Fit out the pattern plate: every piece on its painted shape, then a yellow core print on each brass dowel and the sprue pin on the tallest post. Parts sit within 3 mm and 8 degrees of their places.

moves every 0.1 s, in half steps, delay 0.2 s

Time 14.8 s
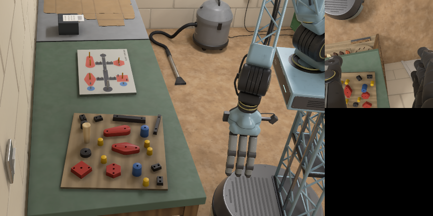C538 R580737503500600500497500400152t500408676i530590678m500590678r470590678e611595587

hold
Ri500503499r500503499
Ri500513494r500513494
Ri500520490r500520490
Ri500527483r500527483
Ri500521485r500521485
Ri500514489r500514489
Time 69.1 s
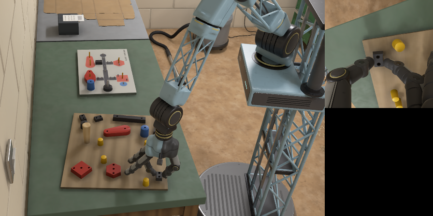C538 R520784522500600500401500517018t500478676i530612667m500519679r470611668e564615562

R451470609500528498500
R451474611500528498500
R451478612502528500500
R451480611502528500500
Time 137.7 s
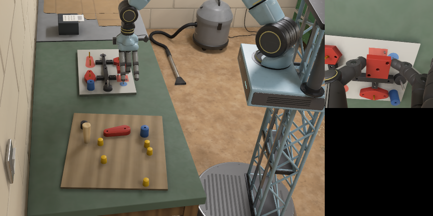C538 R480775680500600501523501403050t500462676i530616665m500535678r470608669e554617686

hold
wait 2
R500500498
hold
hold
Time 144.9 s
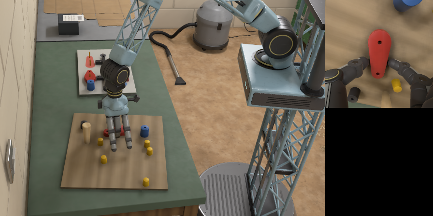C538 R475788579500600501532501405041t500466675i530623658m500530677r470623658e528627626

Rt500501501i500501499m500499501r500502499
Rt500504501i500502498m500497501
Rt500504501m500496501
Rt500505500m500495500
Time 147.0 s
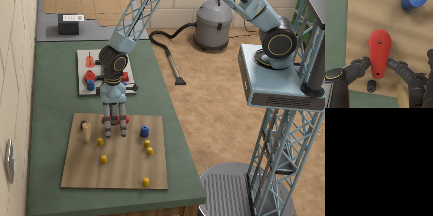C538 R471778590500600501519501402032t500471676i530605671m500526678r470603672e532621633

R467482604500536498500
R467484604500536500500
R467486604502538500500
R469488602502538500500
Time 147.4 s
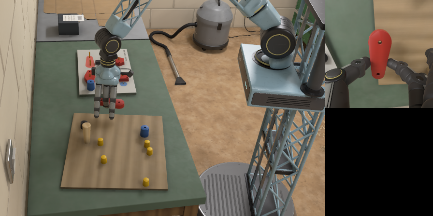C538 R465773611501600500492500400032t500471676i530603672m500526678r470603672e535618643

R467492602500538500500
R467492604500536500500
R467494606500536500500
R467496604502538502500
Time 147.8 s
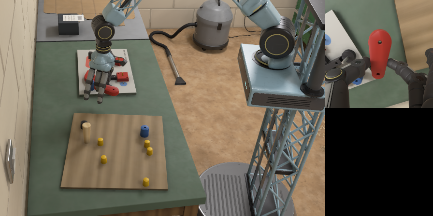C538 R458771633501600500465501406032t500471676i530603672m500526678r470603672e536619652

R469498602502538502500e496520542
R469498602500536500500e496524542
R469498606500536500500e494528540
R467500604500536500500e492530534
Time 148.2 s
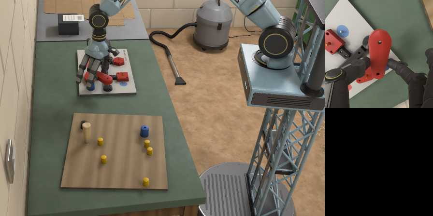C538 R451770655501600500441501419032t500471676i530603672m500526678r470603672e536622660

R467502602502538500500e488534535
R467504602500538502500e488536533
R467506604500538502500e486540533
R469506604500536500500e486546533
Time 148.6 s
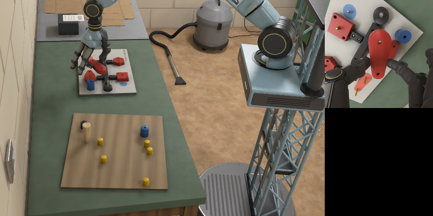C538 R444770676501600500422501438032t500471676i530603672m500526678r470603672e534629668

R467508602502536500500e486550535
R469514600502536502500e484554533
R472516587502532502500
R478516573500526502500
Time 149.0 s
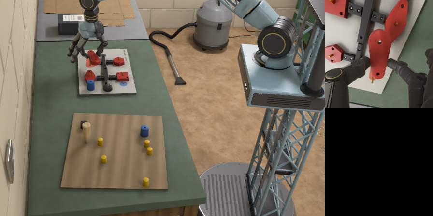C538 R438771698501600499408501461032t500471676i530603672m500526678r470603672e531639676

R484516547500516502500
R493516528502510500500
R496510510502504500500
hold
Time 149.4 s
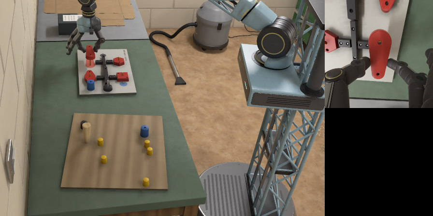C538 R433775714501600499402500480032t500471676i530603672m500526678r470603672e528649681

hold
hold
R500506498496500500500t500506498m500489497
R500512500494500498500t500509497i500497501m500485495r500497501
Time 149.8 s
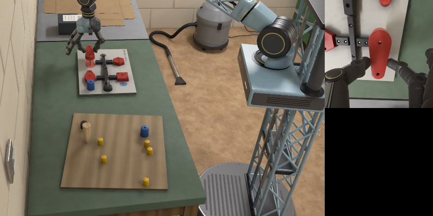C538 R432776715501600500402501482032t500471676i530603672m500526678r470603672e528651682

R502514502i500496502r500495502
R500510502i500495503m500485495r500495503
R502508500i500495502r500496502
R502508500
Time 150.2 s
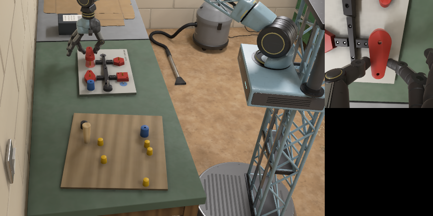C538 R432778715502600497402501482031t500471676i530601673m500526678r470600673e527654683

R502512500
R500516500i500499501r500498501
R500520500
R500522500
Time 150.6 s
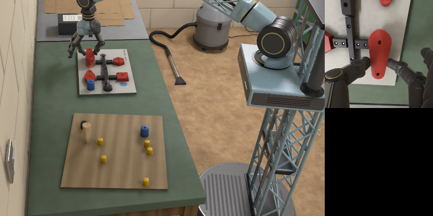C538 R433780715501600497402501481031t500472676i530596676m500526678r470596675e527655683

R500516500
R500512500
R500510500
R500512500
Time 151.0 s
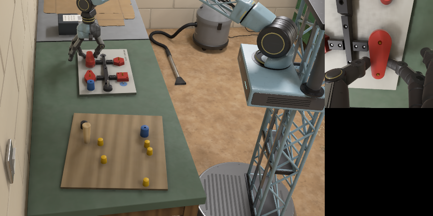C538 R433784715502600497402501482031t500472676i530595676m500526678r470595676e526657683

R500510500
R500508500
hold
hold
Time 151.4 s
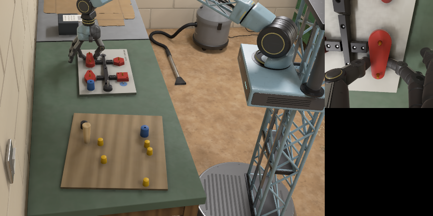C538 R432787715502600497402501481031t500471676i530595676m500526678r470594676e526659684

hold
Rt500505499m500492498
Rt500501500m500499500
Rt500499500m500501500
hold
Rt500499500m500501500
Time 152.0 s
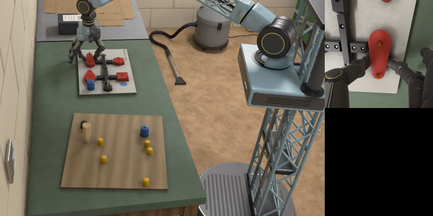C538 R432787715501600497402501481032t500471676i530595676m500526678r470594676e525659684

Rt500499500
Rt500496500m500504500
Rt500495499m500505499
Rt500497500m500504500
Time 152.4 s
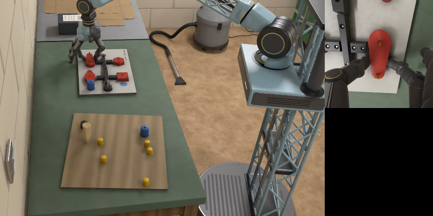C538 R432787715501600497402501481035t500469676i530595676m500528678r470594676e525659684

Rt500499500i500508496r500509496
R502494498i500517491r500517491
R504482494t500501500i500517490m500499500r500517490
R511466479i500515490m500499500r500516489
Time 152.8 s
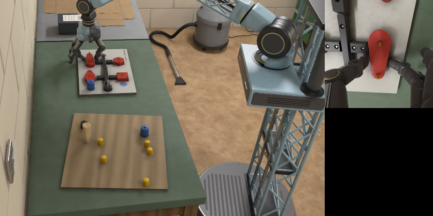C538 R432787715501600497402501481043t500466676i530597676m500532678r470596676e525659684

R524452455500502500500i500511491r500514490
R539448428t500499500i500511491m500501500r500511492
R551454405500504500500r500506495
R559464393i500505496r500502498
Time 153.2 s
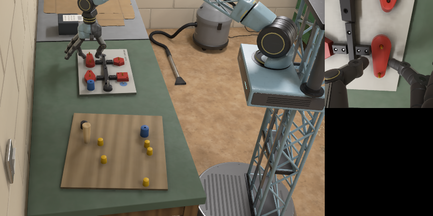C538 R435781711501600497402501482042t500466676i530616664m500532678r470618663e527651681

R561470389500504498500r500501499
R563476387r500504497
R562480385500502498500
R562484385500504498500r500502498
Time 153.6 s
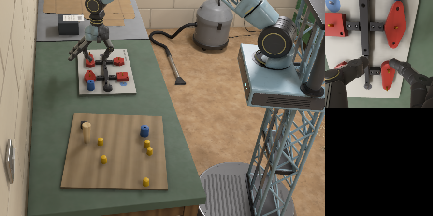C538 R446773690501600498401500484044t500465676i530625657m500533678r470622660e533631671

R560488385
R561492387500502498500
R563494387500502498500
R563494387500504500500
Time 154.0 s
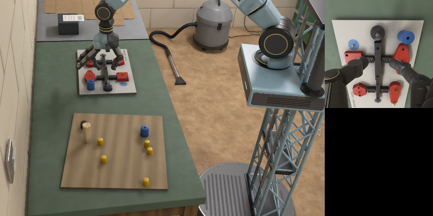C538 R459770666501600498401500487044t500465676i530625657m500533678r470625657e539618657

R562496385500504500500
R562498385
R562500385500502498500
R562502385500504498500
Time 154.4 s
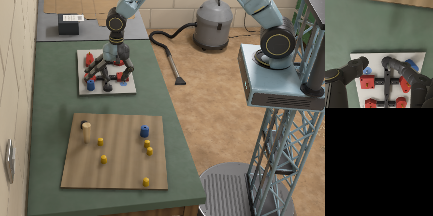C538 R472769642500600499401500489044t500465676i530625657m500533678r470625657e544609643

R562504385
R561506387500504500500
R561508387
R561512387500502500500
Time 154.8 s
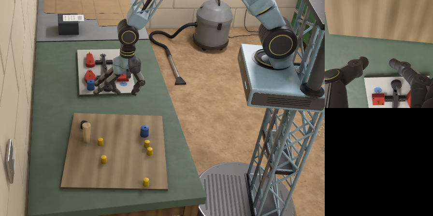C538 R485769617501600499400500491044t500465676i530625657m500533678r470625657e548604628

R561516389500502498500
R555520399500502498500
R546524416500502500500
R533524440500502500500
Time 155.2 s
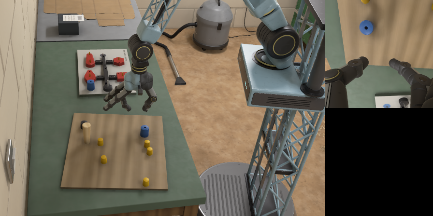C538 R498772594500600500400500493044t500465676i530625657m500533678r470625657e552602612

R520522465
R507516486
R502508496
hold
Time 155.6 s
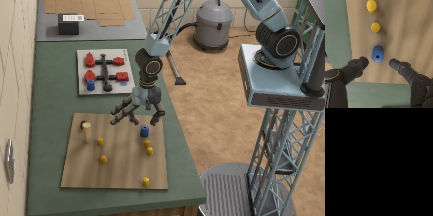C538 R506776580501600500400501495044t500465676i530625657m500533678r470625657e553604601

hold
hold
R502502502
R502506502
R502514502
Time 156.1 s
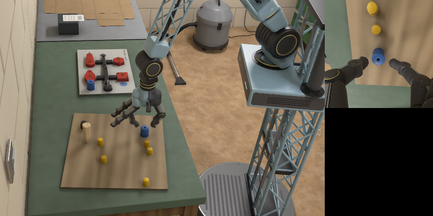C538 R506778580501600500400501495044t500465676i530625657m500533678r470625657e552605601

R500522502
R500526500
R500524500t500502500m500498500
R500518500m500497499r500499501
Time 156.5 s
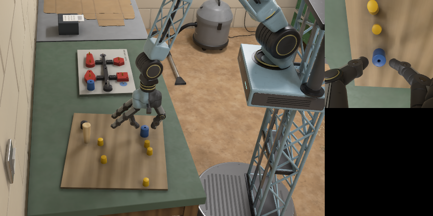C538 R506780580501600500400501495044t500465676i530625657m500533678r470625657e550606600

R500510500500500502500t500503499i500496504m500495498r500495505
R500504500t500502500i500500499m500498500r500500499
Rt500503500i500499501m500497500r500499501
R500500502t500501500i500502498m500501501r500503497
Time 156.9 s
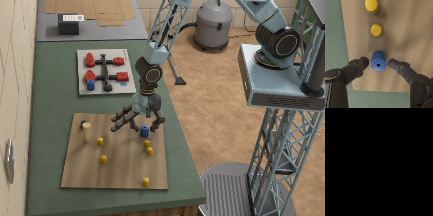C538 R506784580501600500400501495040t500467676i530624658m500530677r470624658e548609599

Rt500503500m500497500
Rt500505500i500501499m500496500r500501499
R500500500
Rt500504500m500496500
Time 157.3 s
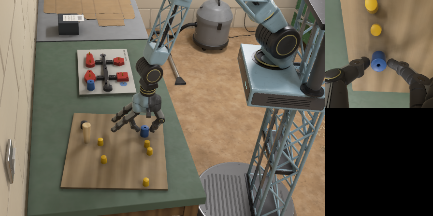C538 R506784580500600500400500495036t500469676i530624658m500528678r470624657e548609599

Rt500501499i500499501m500497499r500499501
Rt500501499i500494505m500496499r500494505
Rt500503499i500493506m500495498r500493506
Ri500492506m500495499r500492506
Ri500492506r500492506
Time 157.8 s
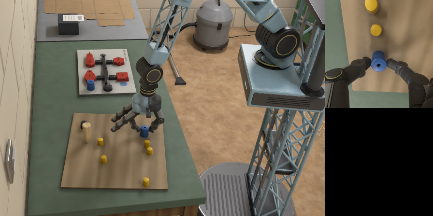C538 R506784580500600500400500495031t500472676i530623658m500526678r470623658e548609599

hold
Ri500495503r500495503
R498496506
R497486514
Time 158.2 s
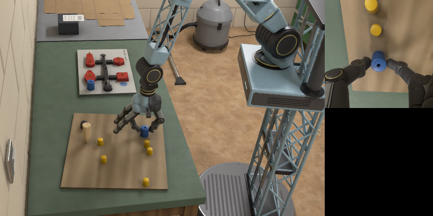C538 R506784580500600500400500495030t500472676i530614666m500525678r470614665e548609599

R490478535
R479472563500502500500
R471474594
R465478612
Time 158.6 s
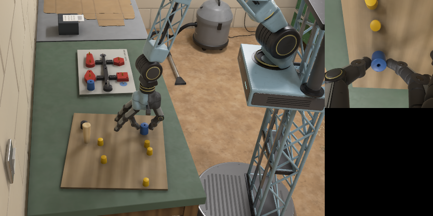C538 R505782583500600500400500494030t500472676i530610667m500525678r470610667e549607602

R462480620500502500500
R460484622500504500500
R460488624
R462490624
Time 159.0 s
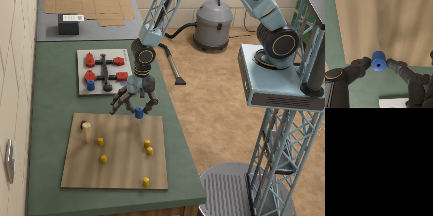C538 R498777605500600500400500496030t500472676i530610667m500525678r470611667e548604618

R462492624502502500500
R462494624502504500500
R460496622e494514582
R462498622e494518582
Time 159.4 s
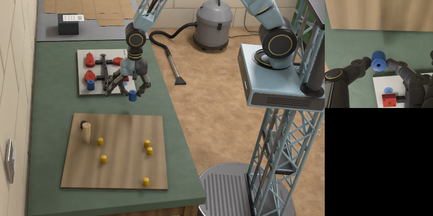C538 R490775631500600500400500497030t500472676i530610667m500525678r470611667e547605635

R465502614500502502500e493520570
R469504598e493520554
R478508573
R484510547502502500500
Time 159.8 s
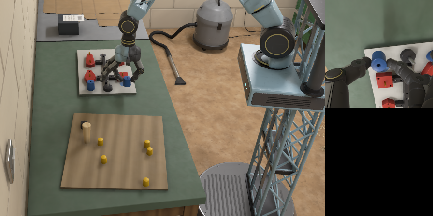C538 R482775656500600500400500499030t500472676i530610667m500525678r470611667e545609651

R491508522
R496504506
hold
hold
